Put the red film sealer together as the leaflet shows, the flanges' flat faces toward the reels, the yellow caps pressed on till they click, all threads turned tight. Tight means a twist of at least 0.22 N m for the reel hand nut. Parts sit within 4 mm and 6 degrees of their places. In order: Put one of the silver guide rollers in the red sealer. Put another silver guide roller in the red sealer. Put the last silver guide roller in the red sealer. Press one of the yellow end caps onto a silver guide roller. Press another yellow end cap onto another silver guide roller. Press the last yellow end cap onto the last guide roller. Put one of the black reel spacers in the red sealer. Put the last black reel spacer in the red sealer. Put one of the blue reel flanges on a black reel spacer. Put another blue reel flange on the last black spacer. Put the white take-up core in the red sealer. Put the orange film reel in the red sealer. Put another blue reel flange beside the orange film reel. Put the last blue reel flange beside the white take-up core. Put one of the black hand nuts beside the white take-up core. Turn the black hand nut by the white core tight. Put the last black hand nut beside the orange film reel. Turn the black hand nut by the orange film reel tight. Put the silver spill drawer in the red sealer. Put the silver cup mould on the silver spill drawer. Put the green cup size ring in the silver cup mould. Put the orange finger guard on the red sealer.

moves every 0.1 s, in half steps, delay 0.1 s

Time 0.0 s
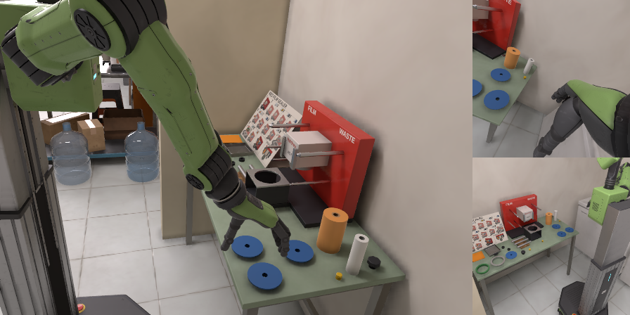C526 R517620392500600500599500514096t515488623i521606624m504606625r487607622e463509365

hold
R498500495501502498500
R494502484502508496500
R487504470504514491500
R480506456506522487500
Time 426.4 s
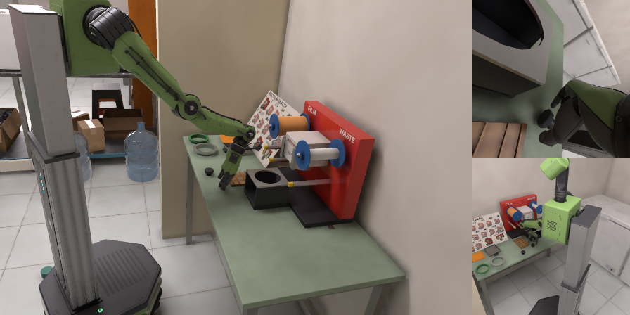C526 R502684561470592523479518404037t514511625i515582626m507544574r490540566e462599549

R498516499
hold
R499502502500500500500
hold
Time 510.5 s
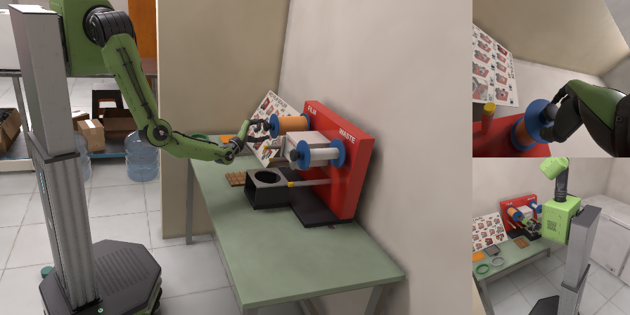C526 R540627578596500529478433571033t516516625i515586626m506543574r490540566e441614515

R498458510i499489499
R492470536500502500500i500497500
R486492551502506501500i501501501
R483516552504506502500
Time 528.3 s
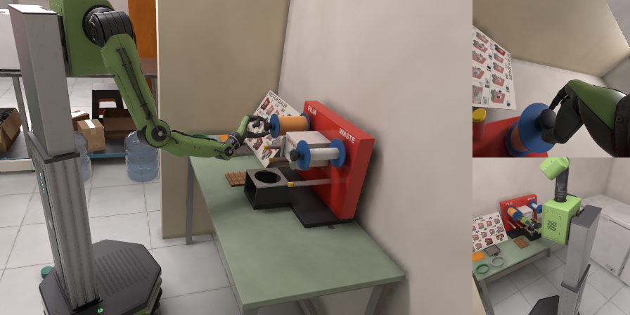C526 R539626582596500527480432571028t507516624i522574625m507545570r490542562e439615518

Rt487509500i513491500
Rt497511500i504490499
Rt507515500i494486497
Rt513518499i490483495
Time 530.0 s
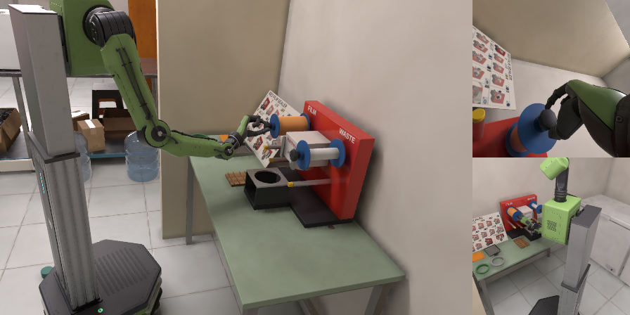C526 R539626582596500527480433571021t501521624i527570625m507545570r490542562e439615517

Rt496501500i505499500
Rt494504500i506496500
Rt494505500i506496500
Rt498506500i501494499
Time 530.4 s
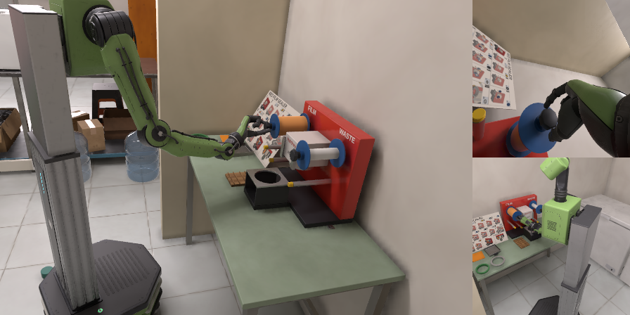C526 R539626582596500527480432571020t496522625i533568625m507545570r490542562e439615518

Rt506511500i496489498
Rt512516499i491484496
Rt513516498i490483495
Rt515511500i491486496
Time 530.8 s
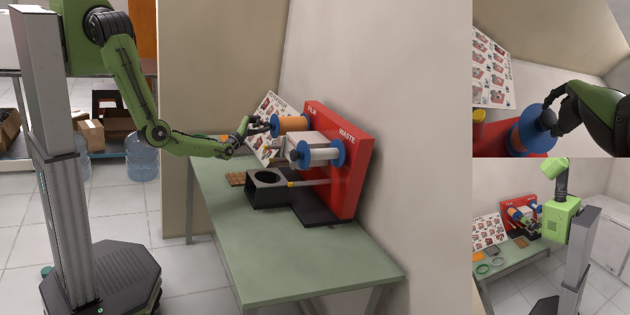C526 R539626582596500527480432571011t497528624i532563625m507545570r490542562e439615518

Ri492486495
Rt514510500
Ri493486495
Rt514511499
Rt514511499i492486495
hold
Rt514511499
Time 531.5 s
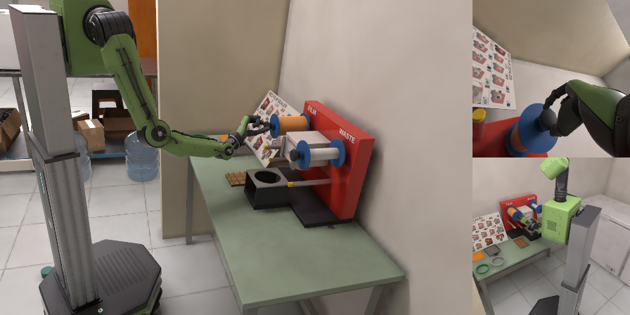C526 R539626582596500527480433571012t499528624i530565626m507545570r490542562e439615517

hold
Rt500496500i501502499
Rt498494500i502504499
hold
Rt497498500i503500500
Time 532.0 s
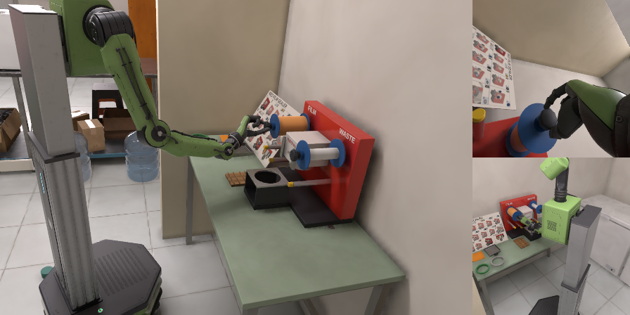C526 R539626582596500527480433571019t498523624i531569625m507545570r490542562e439615517

Rt496501500i503498500
Rt496503500i503497500
Rt499504500i502497500
Rt504508500i497493499
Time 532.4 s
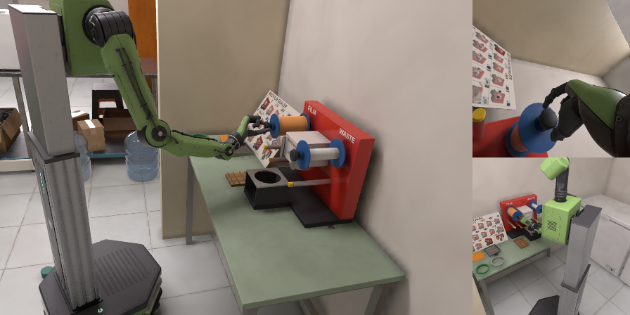C526 R539626582596500527480432571018t493523624i534567625m507545570r490542562e439615518

Rt510514500i492486497
Rt513517499i490483495
Rt515511500i491485496
hold
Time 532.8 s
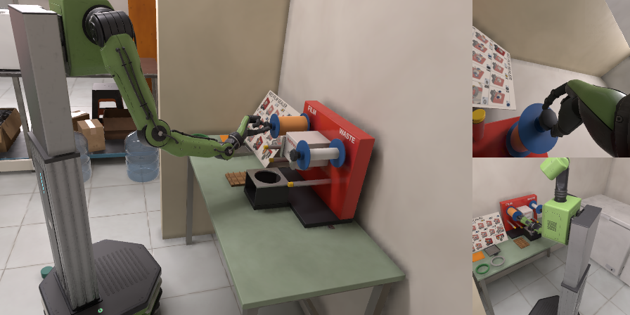C526 R539626582596500527480432571011t496528624i532563625m507545570r490542562e439615518

hold
Ri493486495
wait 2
Rt513511500
hold
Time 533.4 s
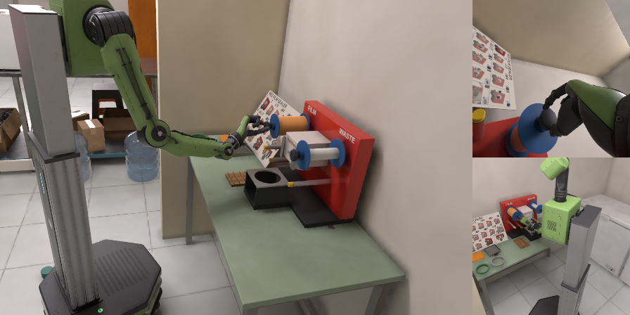C526 R539626582596500527480433571011t499528624i531564626m507545570r490542562e439615517

hold
Rt509513499
Rt503504500i498494498
Rt496496500i502502499
Rt497494500i502503500
Rt503492500i497506500
Rt511492500i490507500
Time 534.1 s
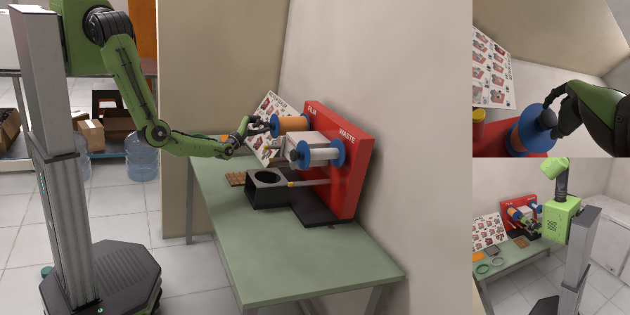C526 R539626582596500527480432571019t496522624i532568625m507545570r490542562e439615518

Rt516493500i485507500
Rt501500500i499500500
Rt498501500i503499500m500500501r500499501
Rt505500500i496502500m500499504r500498503
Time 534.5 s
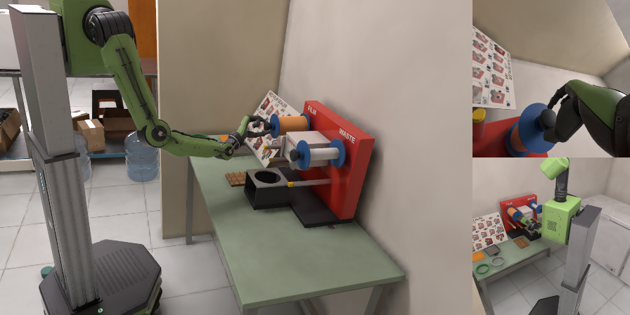C526 R539626582596500527480432571025t504518625i525572625m507545570r490542562e439615518

Rt511499500i492504501r500499504
hold
R498504504t503498500i496503500r500500501
R496520518502504501500i497502499
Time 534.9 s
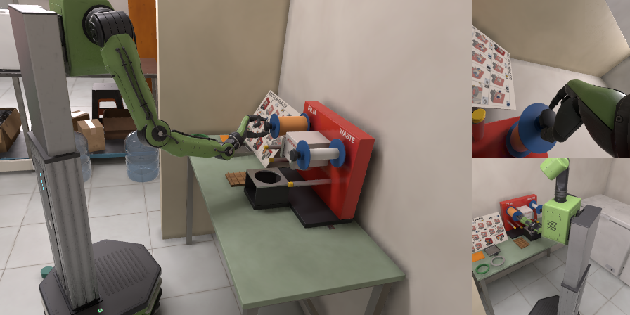C526 R539626583596500527480432571028t515517625i517577626m507544574r490541566e439615518

R495534522502506501500
R502528496500502500500
R511512466497498501500
R515486452498496499500
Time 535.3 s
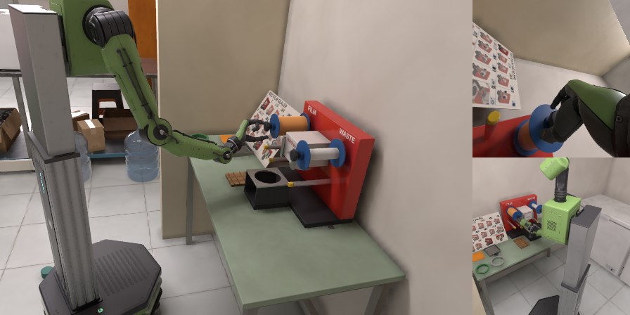C526 R539632582597500526481432571032t515516625i516581625m507544574r490540566e440615521

R512466459496494498500
R510452478498494499500i498490500
R502456501500496500500i498488500
R493468530500500500500i499495500
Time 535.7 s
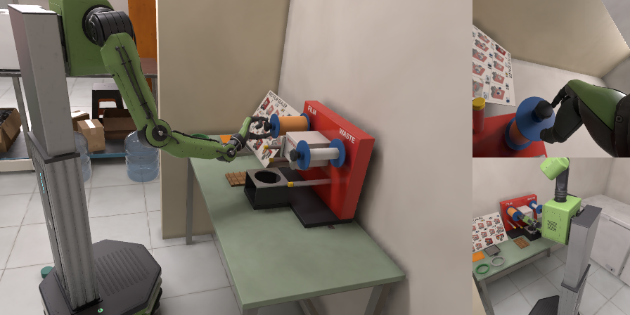C526 R541623577596500530478433571030t515516625i515577625m507544574r490540566e441613512

R488486552502504501500i500501500
R485512553504506502500
R489532539504506502500
R494548519504504502500t510507500
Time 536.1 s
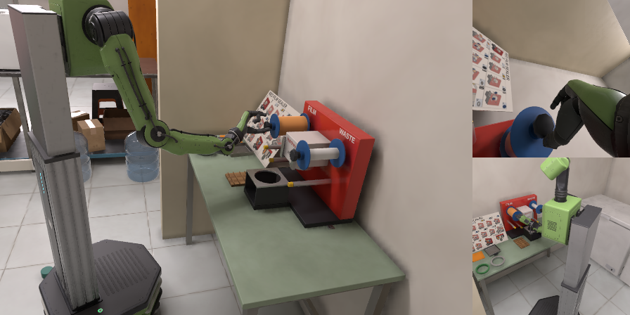C526 R538624586597500526481432571039t505507624i515578625m507544574r490540566e438615520

R500548500t513511500
R507532475
R512514453498498499500t500501500
R515488447498496499500t498498500
